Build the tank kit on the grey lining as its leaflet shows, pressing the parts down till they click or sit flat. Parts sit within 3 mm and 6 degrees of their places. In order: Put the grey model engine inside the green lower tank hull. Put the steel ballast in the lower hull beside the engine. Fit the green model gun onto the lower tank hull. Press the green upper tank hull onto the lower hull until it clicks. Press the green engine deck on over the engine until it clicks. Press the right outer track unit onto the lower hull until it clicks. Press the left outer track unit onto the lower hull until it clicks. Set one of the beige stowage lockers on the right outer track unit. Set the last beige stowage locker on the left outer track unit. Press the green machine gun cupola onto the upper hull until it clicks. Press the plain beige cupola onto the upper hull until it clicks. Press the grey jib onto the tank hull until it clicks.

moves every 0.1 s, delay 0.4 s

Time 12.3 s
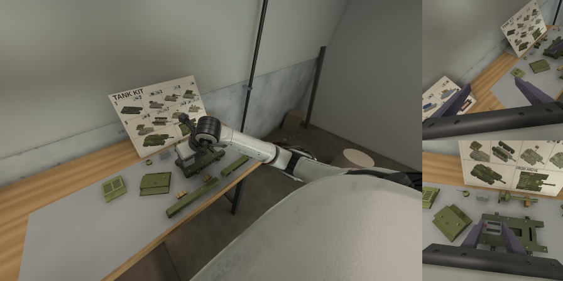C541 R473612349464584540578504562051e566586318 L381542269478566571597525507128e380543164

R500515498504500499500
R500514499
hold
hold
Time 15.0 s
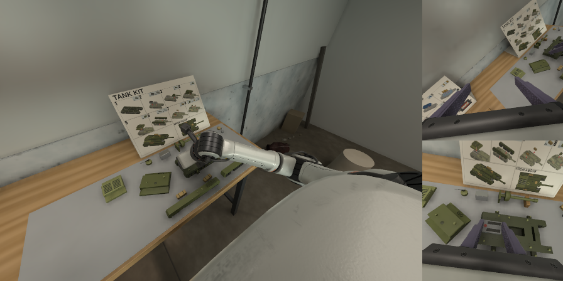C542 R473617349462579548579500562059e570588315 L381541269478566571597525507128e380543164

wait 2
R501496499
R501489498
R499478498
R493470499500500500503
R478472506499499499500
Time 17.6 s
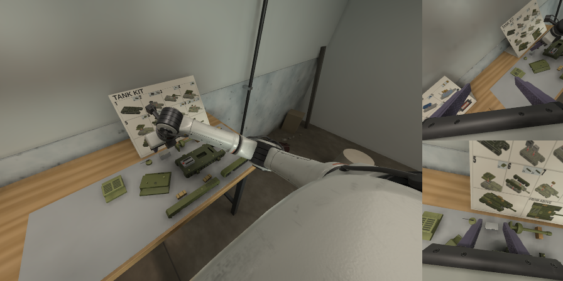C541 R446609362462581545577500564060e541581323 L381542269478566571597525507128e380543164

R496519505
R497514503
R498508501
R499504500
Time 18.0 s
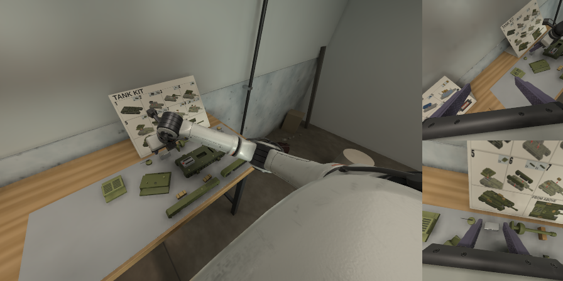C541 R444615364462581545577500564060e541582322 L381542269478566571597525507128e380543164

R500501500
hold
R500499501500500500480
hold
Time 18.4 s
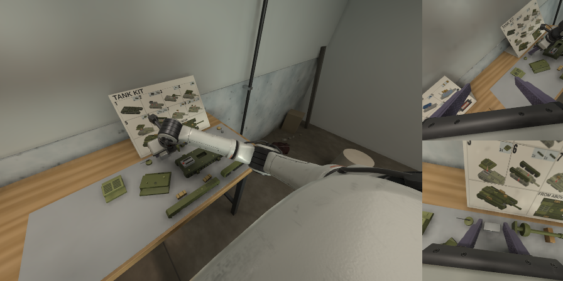C541 R443620365462581545577500564060e541583321 L381542269478566571597525507128e380543164

R500500500
hold
hold
hold
hold
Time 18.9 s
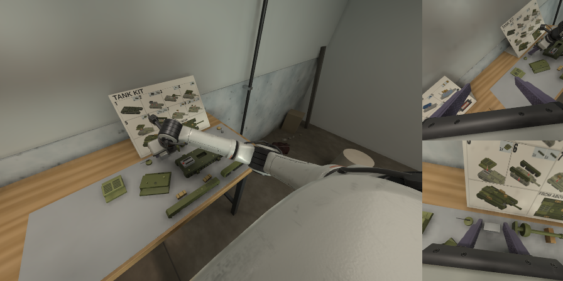C541 R443620365462581545577500564048e541583321 L381542269478566571597525507128e380543164

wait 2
R500496500
R502489500
R507476500
R515469498
R528470497500501500500
R539475497
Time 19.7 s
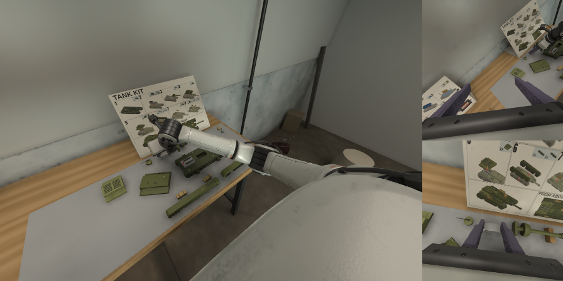C542 R444619365462581545577500564047e541583322 L381542269478567571597525507128e380543164

R546484496500501500500
R549492495
R550500495500501500500
R549504496
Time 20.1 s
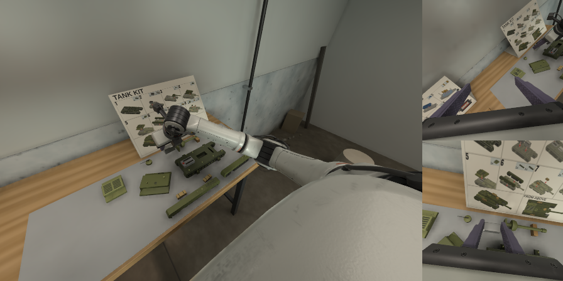C541 R455606364462581545577500564047e550580325 L381542269478566571597525507128e380543164

R544509496500501500500
R536513496
R522513498500501499500
R510510499
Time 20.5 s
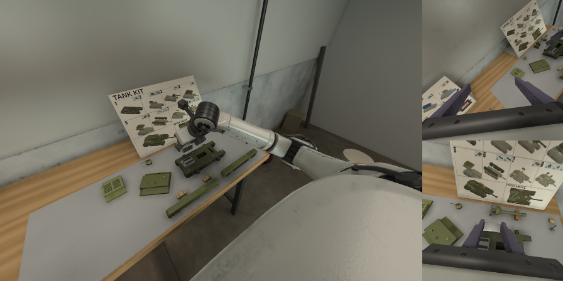C542 R474605362462581545578501563047e566579324 L381542269478566571597525507128e380543164

R503505500
R501501500
hold
hold
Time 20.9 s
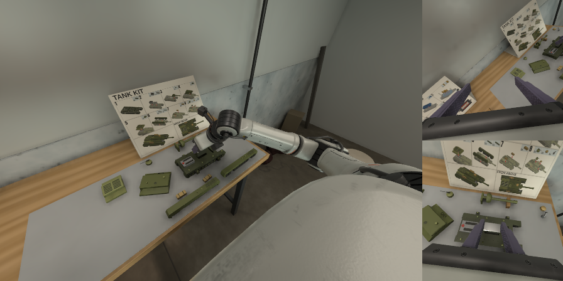C541 R487611360463581546579500562047e583577318 L381542269478566571597525507128e380543164

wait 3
R500501499
R501503499
R501504499
R501504500
R501504500
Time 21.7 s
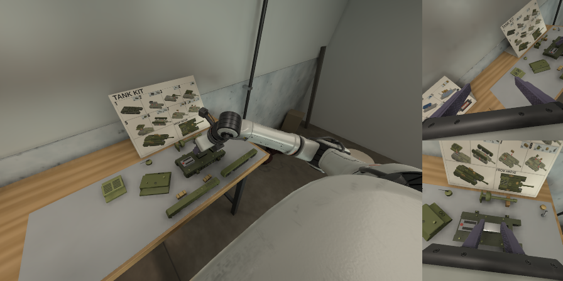C542 R487611361464581546579500562047e583577318 L381542269478566571597525507128e380543164

R502505499
R502506499
R502507499
R502508499
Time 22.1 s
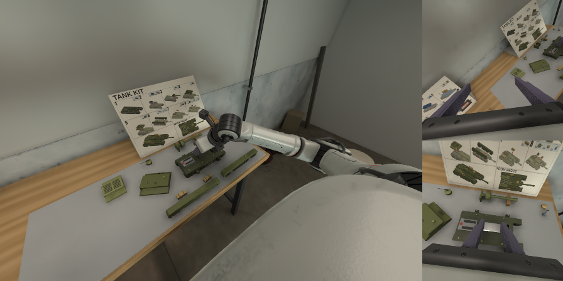C541 R487613360463581546579500562047e584577318 L381542269478566571597525507128e380543164

R502509499
hold
hold
hold
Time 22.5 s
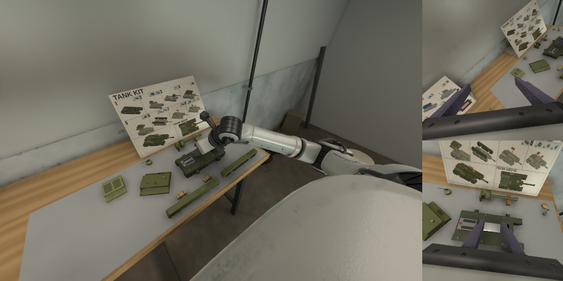C541 R488614361463580547579501562047e585577317 L381542269478566571597525507128e380543164

R502508499
R502511499
R502512499
R502512499
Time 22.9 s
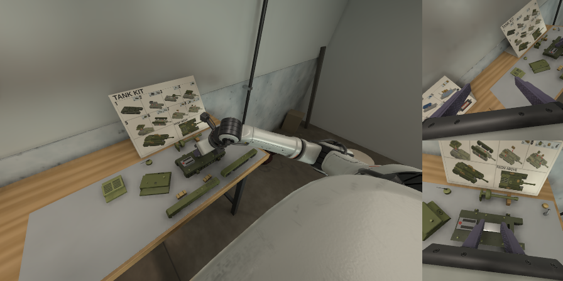C541 R488615361463580547579501562047e585577317 L381542269478566571597525507128e380543164

R503512499
R503512499
R503513499
hold
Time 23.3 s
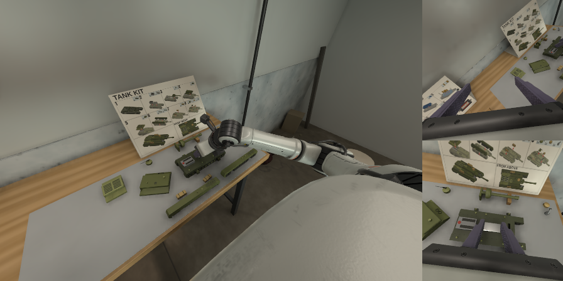C541 R488617361463580547579500562047e585578316 L381542269478566571597525507128e380543164

hold
R502506499499500499500
R500501500500500500510
R500500500500500500506
hold
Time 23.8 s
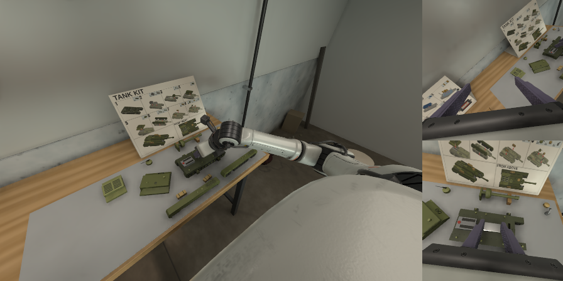C541 R488617361462579548579500562047e586578316 L381542269478566571597525507128e380543164

hold
hold
hold
hold
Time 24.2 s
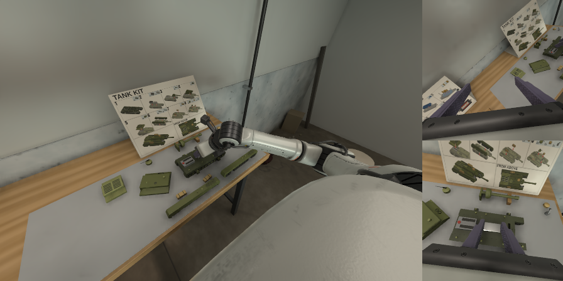C541 R488617360462579548579500562057e586578316 L381542269478566571597525507128e380543164

hold
R501495498
R502488497500499499500
R500480498500495495500
R495475499500490491500
R489478503500483486500
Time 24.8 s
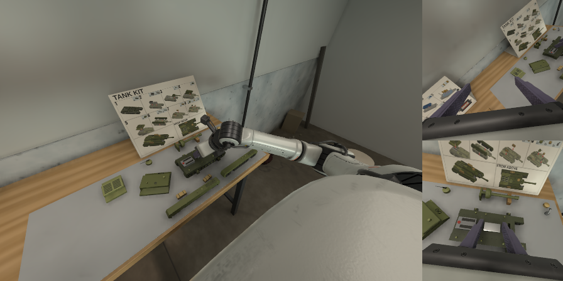C541 R488617360462579548579500562053e586578316 L381542269478566571597525507128e380543164

R484484506500478483500
R482489509500476482500
R481492510500476483500
R480495510499475484500
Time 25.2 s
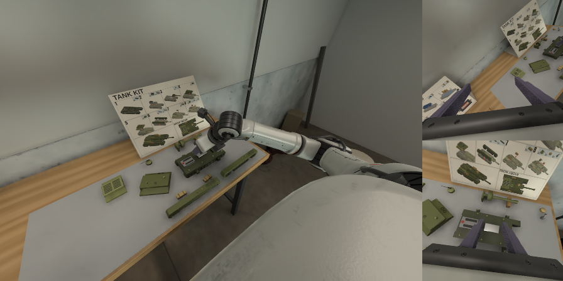C541 R486608360465583544571493570053e579574322 L381542269478566571597525507128e380543164

R480497510498474484500
R480499511497474485500
R480500511496474487500
R480502511496473488500
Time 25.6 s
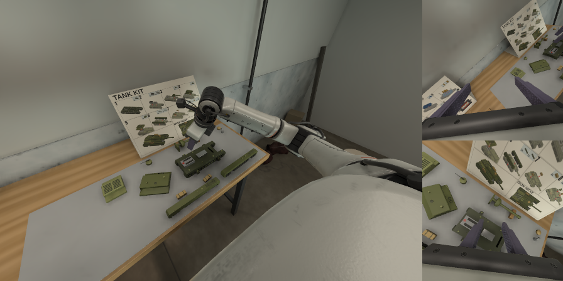C541 R479603364474591532537479590053e563568330 L381542269478566571597525507128e380543164

R480503512496473489500
R479505512495473490500
R479507512494474490500
R482509511494476492500
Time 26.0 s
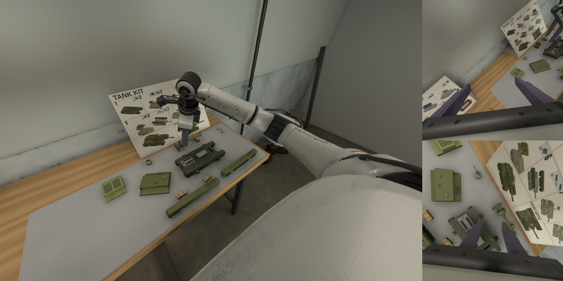C541 R470603368485597518494481598053e545560334 L381542269478566571597525507128e380543164

R485511510495480494500
R491511507497486497500
R495510504499493499500
R499507503500497499500
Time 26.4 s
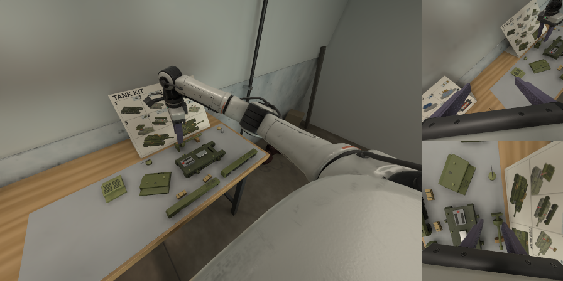C541 R460605373496600505454494588053e524550331 L381542269478567571597525507128e380543164

R499503501
hold
hold
hold
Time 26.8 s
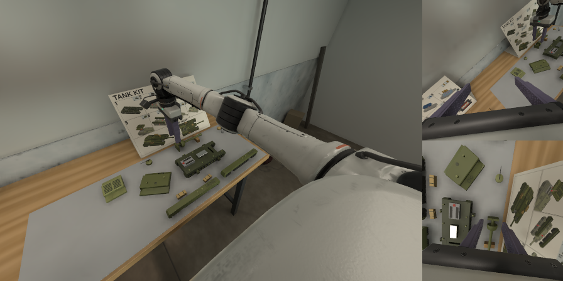C541 R457609375500600499439500579053e513546327 L381542269478566571597525507128e380543164

hold
hold
R500503500
R500507500
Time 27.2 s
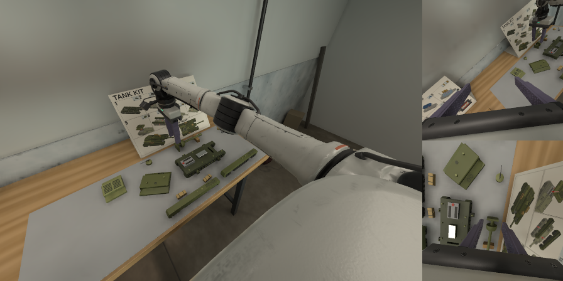C541 R457610376500600500438500579053e513547327 L381542269478566571597525507128e380543164

R500514500
R500519500
R500522500
R500521500
R500516500
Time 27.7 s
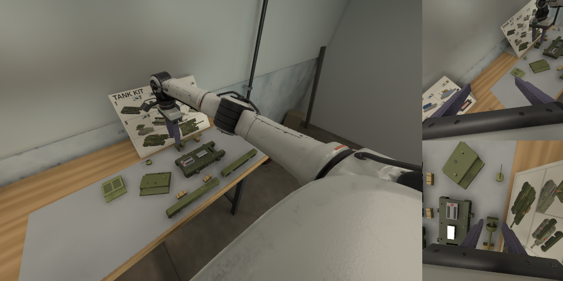C541 R457613376500600500438500579053e513548326 L381542269478566571597525507128e380543164

R500509500
hold
R500501501
hold
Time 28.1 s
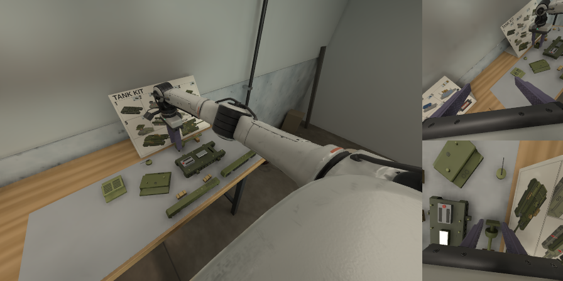C541 R457621376500600500438500579053e512551325 L381542269478566571597525507128e380543164

R500500500500500501484
hold
hold
hold
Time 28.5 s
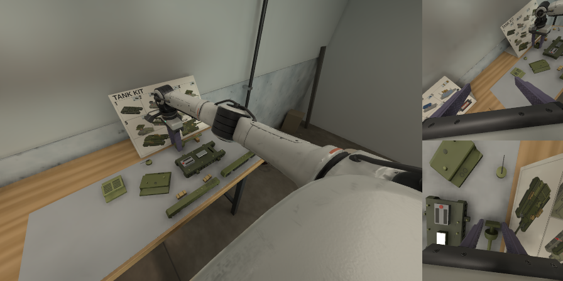C541 R457622376500600500438500579053e512552325 L381542269478566571597525507128e380543164

hold
hold
hold
hold
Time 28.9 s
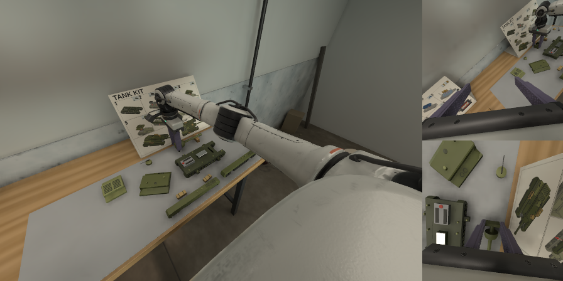C541 R457622376499600500438500579041e513552326 L381542269478566571597525507128e380543164

R500494500
R502487500
R511476498
R523468495
R538471492e550509518
R549479490
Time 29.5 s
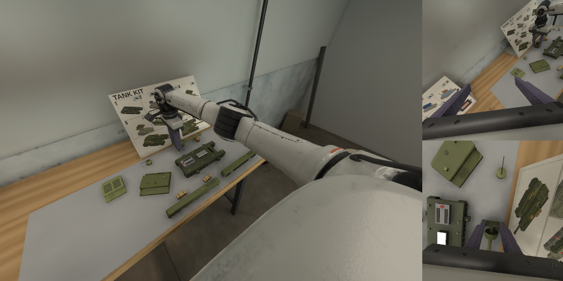C541 R457620376499600500438500579041e514552326 L381542269478566571597525507128e380543164

R556490489
R559498488
R555507489e559503500
R547513490e550500497
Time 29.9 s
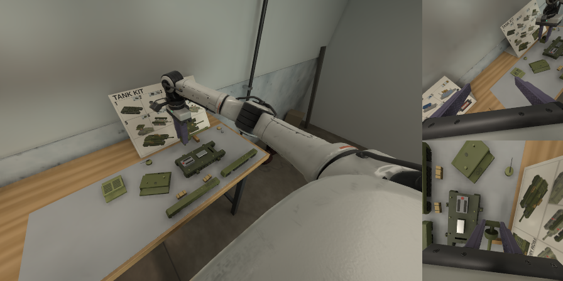C541 R472608373499600501438499579041e536555334 L381542269478566571597525507128e380543164

R530515493
R515512497
R505507499
hold
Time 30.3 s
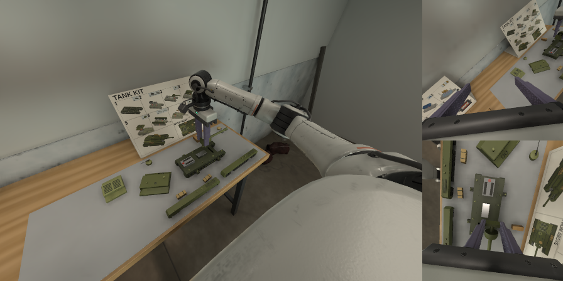C541 R495610368499600501438499579041e561557334 L381542269478566571597525507128e380543164

hold
hold
hold
hold
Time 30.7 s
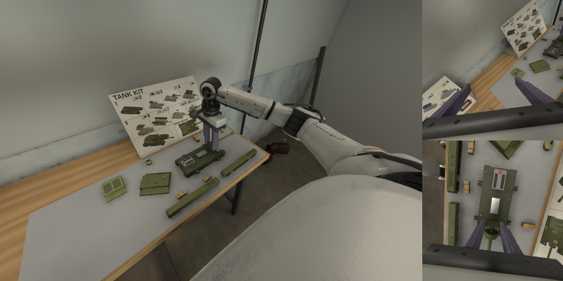C541 R499613367499600500438500579041e565558333 L381542269478566571597525507128e380543164

hold
R500502500
R500504500
R501505500
R501505500
R501505500
R501506500
R502506500500501499500
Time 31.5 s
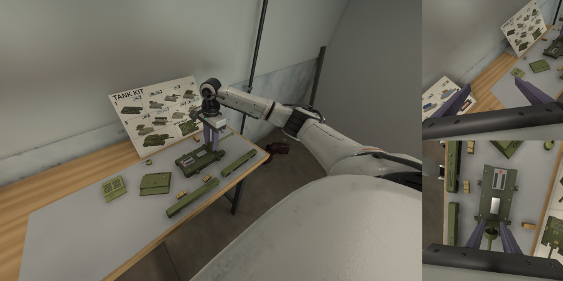C541 R499614367499600500438500579041e565559333 L381542269478566571597525507128e380543164

R502507500
R502508500500500499500
R502509500
hold
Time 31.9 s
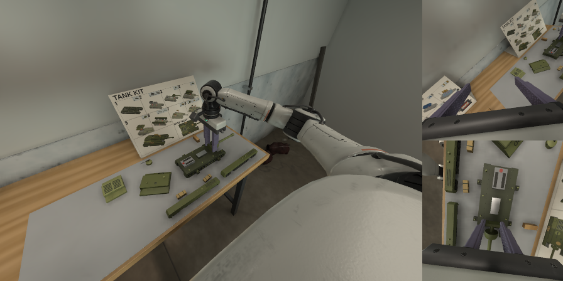C541 R499616367499600500438499579041e566559333 L381542269478566571597525507128e380543164

hold
hold
R502508500
R502510499
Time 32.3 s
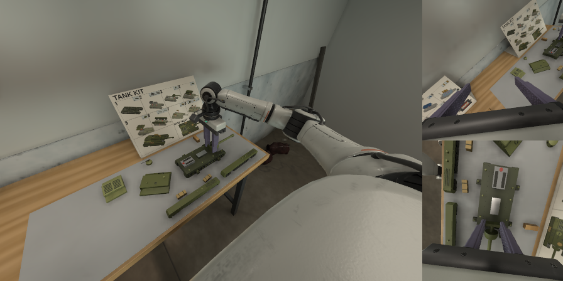C541 R499617367499600501439499579041e566560333 L381542269478566571597525507128e380543164

R502511499
R502511500
R502511500
R502513499
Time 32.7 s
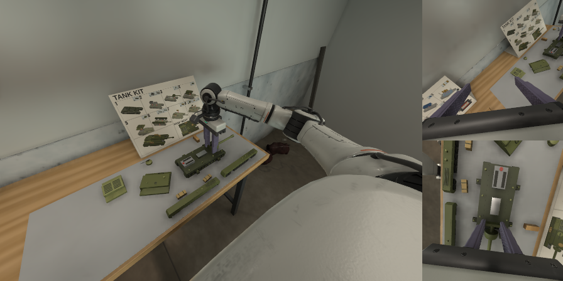C541 R499618367499600501439499579041e566560333 L381542269478566571597525507128e380543164

hold
hold
R501507500
R500501500500500500510
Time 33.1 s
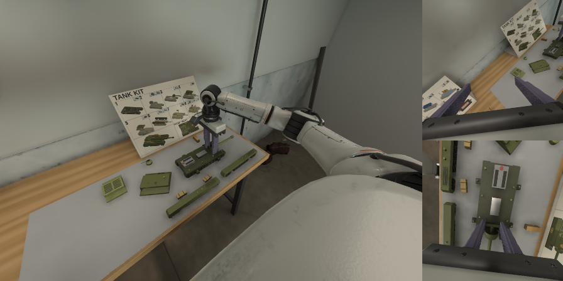C541 R499619368499600501439499579041e566561333 L381542269478566571597525507128e380543164

R500500500500500500506
hold
hold
hold
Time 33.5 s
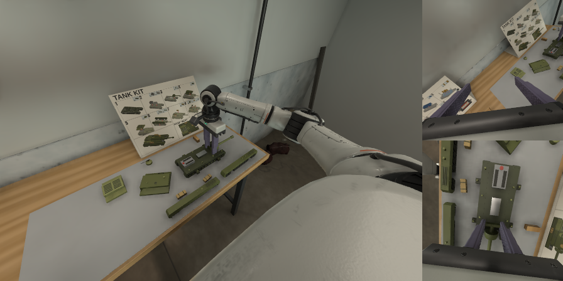C541 R499619367499600501439499579041e566560332 L381542269478566571597525507128e380543164

hold
hold
hold
R500495500
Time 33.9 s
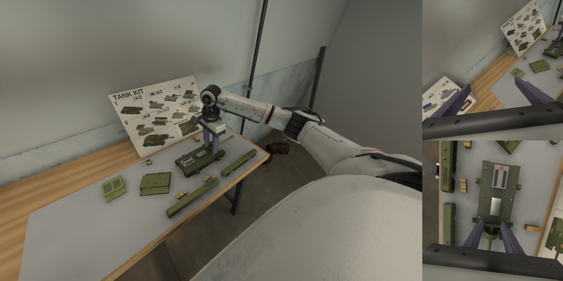C541 R499619367499600501439499579047e566560332 L381542269478566571597525507128e380543164

R499487499
R495475496500502502500
R489467490499504504512
R479468482498507507500
R469475476498510510520
R464482472497511512500
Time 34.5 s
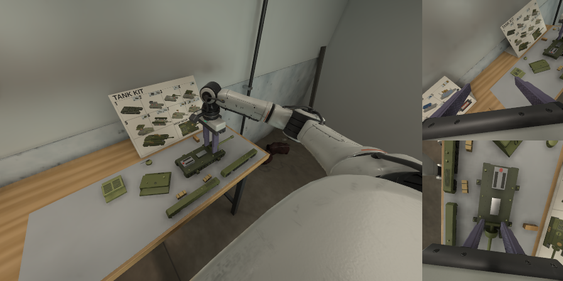C542 R498613366498600501439498580047e566559333 L381542269478566571597525507128e380543164

R463489470496512513500
R463494470495512513500
R462498470495511513500
R461501470495511513500
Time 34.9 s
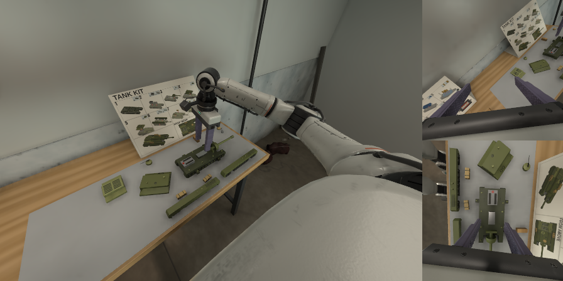C541 R486602357484599499451493587067e564558333 L381542269478566571597525507128e380543164

R461504469494511512500
R462507470493511512500
R462510471493510512500
R466513475494509511500e492524490
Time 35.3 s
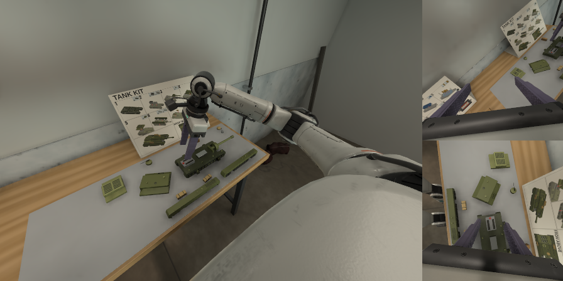C541 R469600343465594497469492595067e562563332 L381542269478567571597525507128e380543164

R471516480495507509500
R480514487496504506500
R490511494498502503500
R497506499
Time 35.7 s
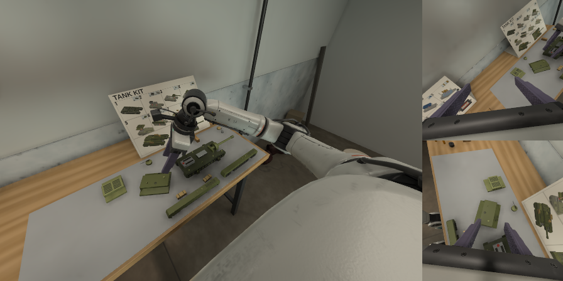C541 R453605331449586495485497599067e558572329 L381542269478566571597525507128e380543164

hold
hold
hold
R500500500
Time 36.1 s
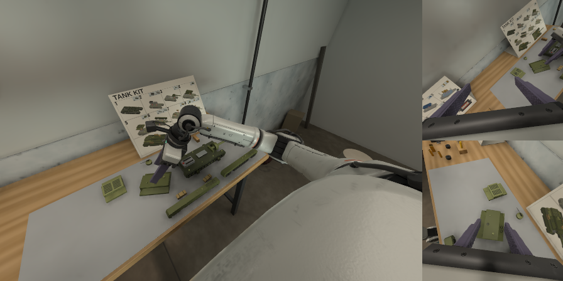C541 R447609327444583494490500599067e556576327 L381542269478566571597525507128e380543164

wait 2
R499503500
R498507500
R496513499
R495518499
R494520499
R494520500
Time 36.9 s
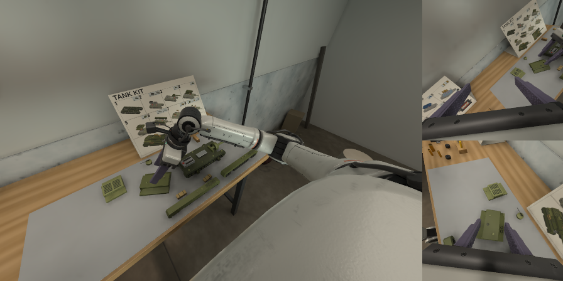C541 R447611327444583494490500599067e556577326 L381542269478566571597525507128e380543164

R496515500
R498509499
hold
hold
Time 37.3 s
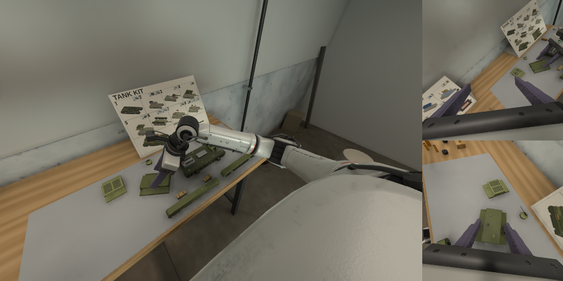C541 R444619327444583494490500599067e555580324 L381542269478566571597525507128e380543164

R500500501500500500485
hold
hold
hold
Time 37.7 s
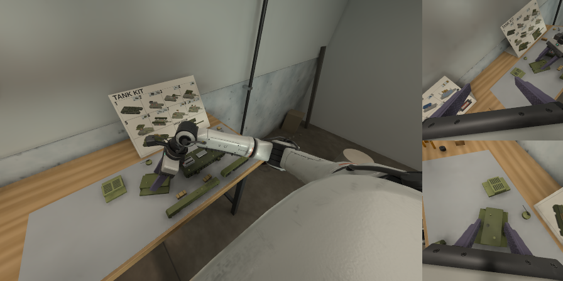C541 R444621327444583494490500599067e555581324 L381542269478566571597525507128e380543164

R500500500
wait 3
R500494500
R501487501500502500500
R505478504500509500500
R510473507500516500500
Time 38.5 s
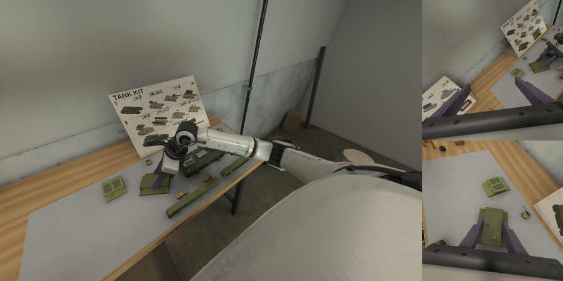C541 R444621327444583494490500599055e555581324 L381542269478566571597525507128e380543164

R515474511500523500500
R518478514500528500500
R519484514500530500500
R520489515500532500500
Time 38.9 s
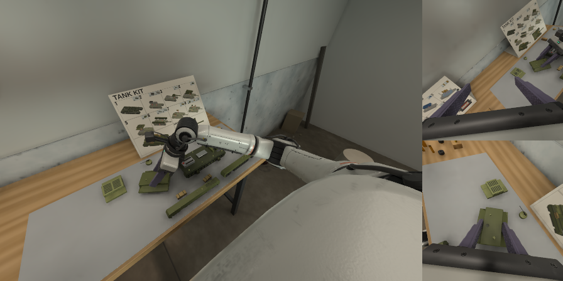C541 R445616328444583497496500600055e555579325 L381542269478566571597525507128e380543164

R520491515500532500500
R520493515500532500500
R520495515500532500500e487494504
R520496515500532500500e488482510
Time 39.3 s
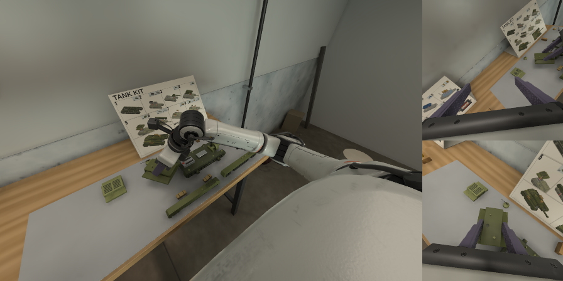C541 R453606334449583522540500592055e557578325 L381542269478566571597525507128e380543164

R520497515499533500500e487476513
R520498515499533500500e486476512
R521499514500532500500e485476511
R521500514500532500500e485477509
